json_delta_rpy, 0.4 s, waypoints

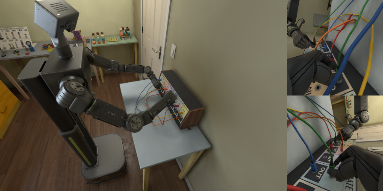R 649 -70 149, 58 8 -81, -10 99 3, 1, tips 17 31 104, 13 50 104, 6 38 52, -9 36 47, -19 35 42. L 640 133 93, 60 -9 -80, 12 99 -2, 1, tips 17 -30 104, 14 -49 105, 6 -38 53, -8 -36 47, -19 -35 43. Base. Camera 238 -688 851, 21 70 -68, 96 -29 1

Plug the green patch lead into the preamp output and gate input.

{"right": {"position": {"x": 19.7, "y": -1.5, "z": -5.4}, "rotation": {"roll": 0.0, "pitch": -0.3, "yaw": -0.4}, "grip": 0.00, "thumb": {"thumb_x": 0.1, "thumb_y": 28.5, "thumb_z": -14.9}, "index": {"index_x": 5.2, "index_y": -27.0, "index_z": -14.2}, "middle": {"middle_x": 0.0, "middle_y": 0.0, "middle_z": -0.1}, "ring": {"ring_x": -0.2, "ring_y": 0.2, "ring_z": 0.0}, "little": {"little_x": 0.3, "little_y": 0.0, "little_z": -0.1}}, "left": {"position": {"x": 19.6, "y": -0.1, "z": -5.8}, "rotation": {"roll": 0.1, "pitch": -0.3, "yaw": 0.3}, "grip": 0.00, "thumb": {"thumb_x": 0.2, "thumb_y": -29.2, "thumb_z": -14.8}, "index": {"index_x": 5.3, "index_y": 28.3, "index_z": -15.4}, "middle": {"middle_x": -0.1, "middle_y": 0.5, "middle_z": 0.7}, "ring": {"ring_x": -0.1, "ring_y": -0.2, "ring_z": 0.0}, "little": {"little_x": 0.9, "little_y": 0.4, "little_z": 0.4}}, "base": {"forward": 0.3, "left": 0.0, "turn_left": 0.0}}
